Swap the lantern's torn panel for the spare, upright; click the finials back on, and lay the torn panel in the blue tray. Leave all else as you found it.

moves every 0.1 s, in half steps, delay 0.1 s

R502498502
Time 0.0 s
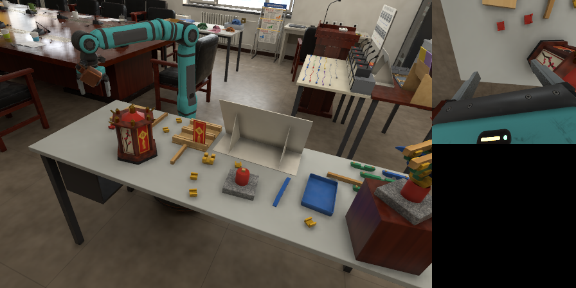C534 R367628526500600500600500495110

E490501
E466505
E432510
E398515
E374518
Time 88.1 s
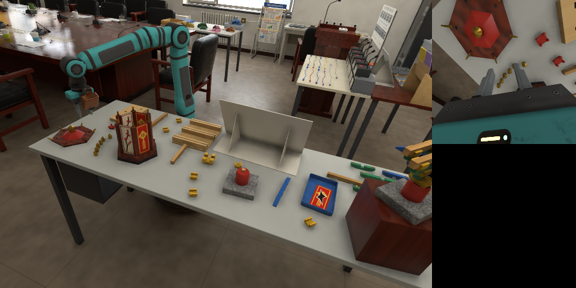C534 R349653520501600500564499577042

R391546514500522503500
R413546511500518503500
R440544508500514503500
R469530503
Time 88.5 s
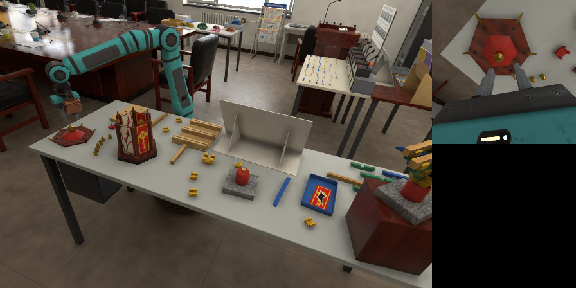C534 R331662522501600500573499569042

hold
R497502503
hold
hold
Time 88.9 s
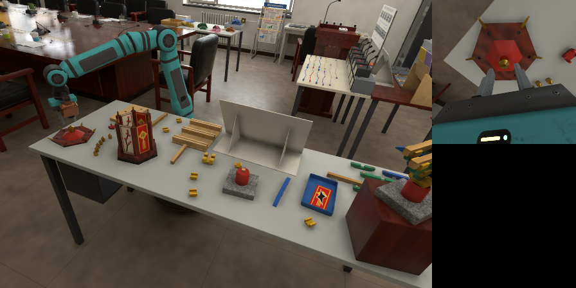C534 R328665523500600500574500567042

hold
R501516501
R504534501
R503552503
R503554503
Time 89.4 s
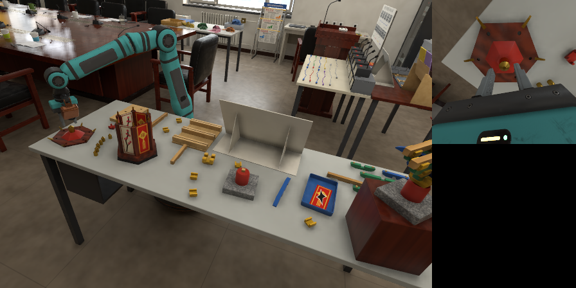C534 R328669523500600500574500567042

R501546501
R501536501
R501518501
hold
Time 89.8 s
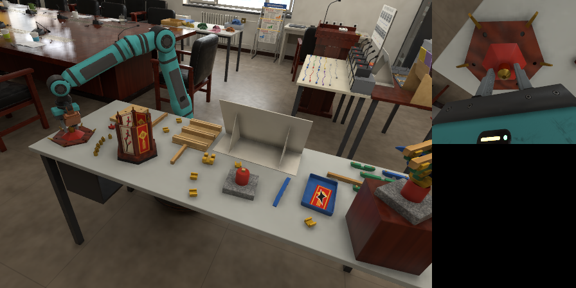C534 R328677523500600500574500567042

hold
R501498501500500500460
R501498501500500500460
R501498501500500500466
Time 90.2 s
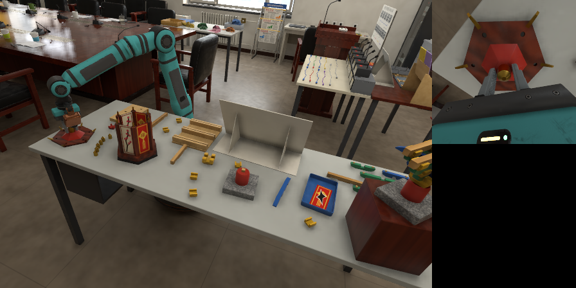C534 R328678523500600500574500567026

hold
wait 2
R501472501500502500500
R501442501500504500500
R504402501500510500500
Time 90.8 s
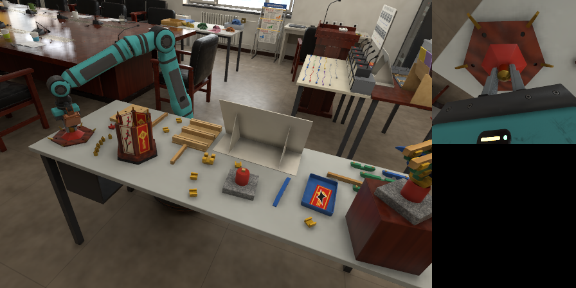C534 R328676523500600500574500567025

R507376501500518500500
R514364499500522500500
R521362496500524500500
R534368491500524500500
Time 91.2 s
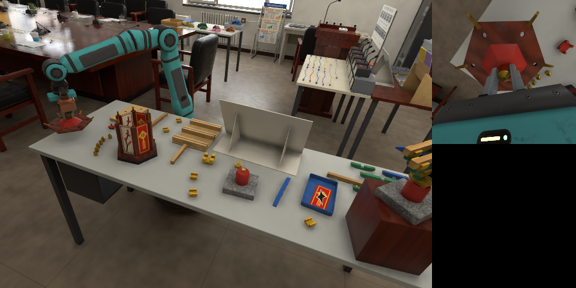C534 R329656522500600500581500559025

R551374487500524500500
R572386480499524502500
R589400476499524502500
R605418471500524500500
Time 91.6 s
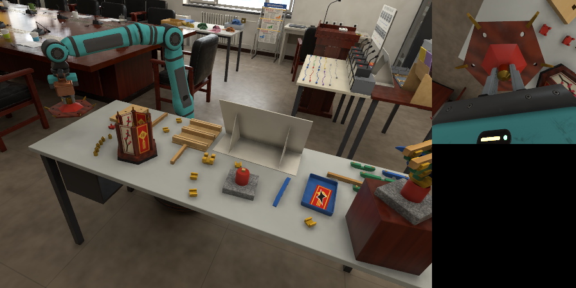C534 R339635519500600500589500546025

R616436468500524500500
R625454466500524500500
R628468466498524499500
R630478464498524499500
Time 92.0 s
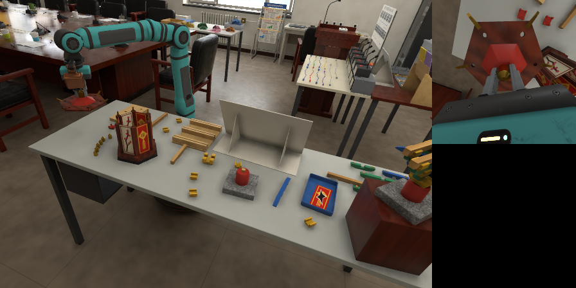C534 R359624514499600500595501532025

R631486464499524497500
R632490464501524498500
R632492464500522498500
R632492463498522500500
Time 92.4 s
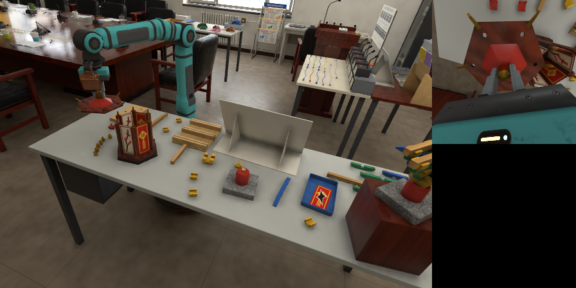C534 R381622507500600500598500518025

R632494463498524500500
R632496465498524500500
R626498465500522500500
R604506471500518498500
